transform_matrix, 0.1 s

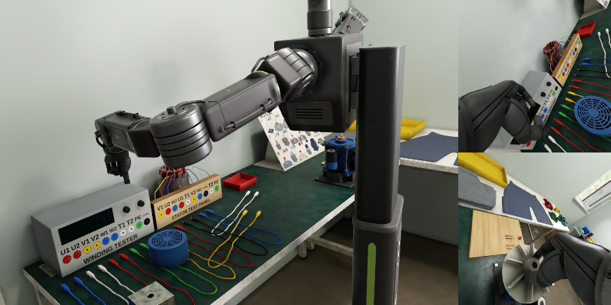R 203 -573 267, -2 5 -100, -88 -48 -1, 11, tips 13 23 105, 12 55 105, 6 38 53, -9 35 47, -18 35 43. L 503 321 267, 0 0 -100, -76 65 0, 10, tips 14 -23 90, 15 -56 92, 6 -36 63, -9 -34 55, -18 -33 50. Base. Camera -230 1015 627, 48 -83 -29, -88 -48 -8
right matrix: 0.477 -0.879 -0.015 0.203 -0.877 -0.477 0.051 -0.573 -0.052 -0.011 -0.999 0.267; gripper: 0.011; thumb: 0.013 0.023 0.105; index: 0.012 0.055 0.105; middle: 0.006 0.038 0.053; ring: -0.009 0.035 0.047; little: -0.018 0.035 0.043
left matrix: -0.655 -0.756 -0.001 0.503 -0.756 0.655 0.001 0.321 0.000 0.001 -1.000 0.267; gripper: 0.010; thumb: 0.014 -0.023 0.090; index: 0.015 -0.056 0.092; middle: 0.006 -0.036 0.063; ring: -0.009 -0.034 0.055; little: -0.018 -0.033 0.050
base: 0.000 0.000 0.000

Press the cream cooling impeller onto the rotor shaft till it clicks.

right matrix: 0.279 -0.960 -0.016 0.185 -0.959 -0.279 0.051 -0.558 -0.054 0.001 -0.999 0.289; gripper: 0.000; thumb: 0.015 0.043 0.098; index: 0.016 0.034 0.098; little: -0.018 0.036 0.043
left matrix: -0.655 -0.756 -0.001 0.503 -0.756 0.655 0.000 0.321 0.001 0.001 -1.000 0.267; middle: 0.005 -0.036 0.062
